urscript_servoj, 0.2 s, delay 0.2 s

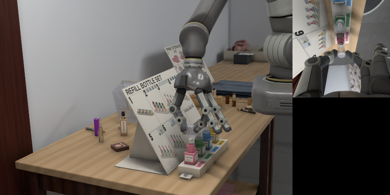R joints -42 8 -7 139 18 31 -159, 343 263 153, 1 23 -97, -96 28 5, 19, tips 0 -22 175, 30 108 170, 0 21 177, -30 103 174. Torso joints 749. Base. Camera 127 1476 543, 27 -93 -24, -96 -27 -3
servoj([-0.7381, 0.1476, -0.1234, 2.4230, 0.3199, 0.5383, -2.7749])
rq_move(223)
set_thumb([0.000, -0.022, 0.175])
set_index([0.030, 0.108, 0.170])
set_middle([0.000, 0.021, 0.177])
set_ring([-0.030, 0.103, 0.174])
set_torso([0.749])
set_base([0.000, 0.000, 0.0000])

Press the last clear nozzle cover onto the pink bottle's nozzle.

servoj([-0.7330, 0.1577, -0.1188, 2.4256, 0.3383, 0.5232, -2.7846])
rq_move(248)
set_thumb([0.000, 0.000, 0.166])
set_index([0.030, 0.109, 0.170])
set_middle([0.000, -0.013, 0.161])
set_ring([-0.030, 0.108, 0.169])
set_base([0.000, 0.000, 0.0001])
